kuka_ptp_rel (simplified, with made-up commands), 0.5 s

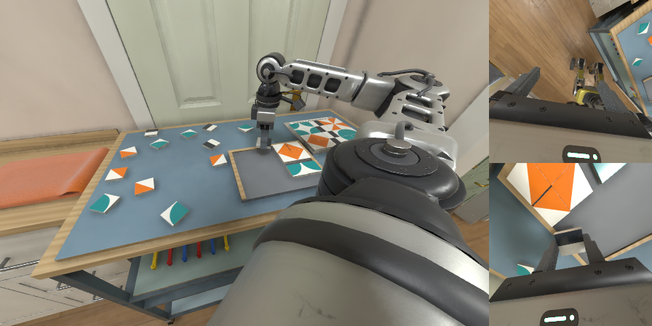R joints 84 100 -77 113 -86 96 -12, 303 -472 74, 0 0 -100, -43 90 0, 47. L joints -8 146 36 74 144 -115 21, 344 299 419, 0 0 -100, 0 -100 0, 110. Torso joints 387. Base. Head -54 41. Camera 90 -68 368, 45 -61 -65, -81 -59 0

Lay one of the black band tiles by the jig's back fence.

R: PTP_REL {A1 -1.73, A2 4.68, A3 -0.50, A4 5.59, A5 -0.04, A6 -2.49, A7 -21.63}
R: GRIP(42.1)
